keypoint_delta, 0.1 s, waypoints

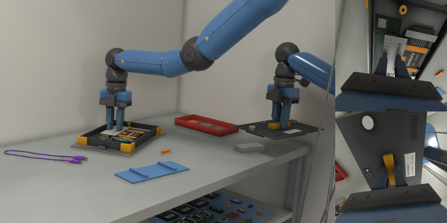R 381 363 1529, 0 100 0, 63 0 -77, 21. L -151 415 1571, 0 100 0, 94 0 -35, 24. Base. Camera 1317, 1 22 98, 100 -6 0

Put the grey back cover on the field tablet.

R498500501514500483487500516 L500502500500500500500500500 B500500500
